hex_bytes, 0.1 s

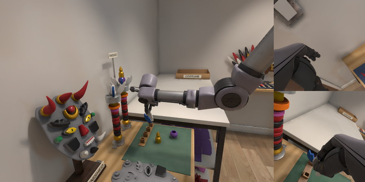R 37 363 755, -13 99 5, 33 0 94, 3, tips 15 38 124, 21 56 126, 5 56 125, -12 42 57, -28 39 51. L -323 218 -53, 0 100 0, 94 0 -34, 96, tips 15 12 123, 26 -105 124, 5 -106 125, -16 -106 122, -40 -102 103. Base. Camera 500, -2 30 95, 100 6 0

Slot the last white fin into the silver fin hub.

8217E96DD8068057CEFF3800800800800800800800800800800800800800800800800800800800800800000800800800800800800800800800800800800800800800800800800
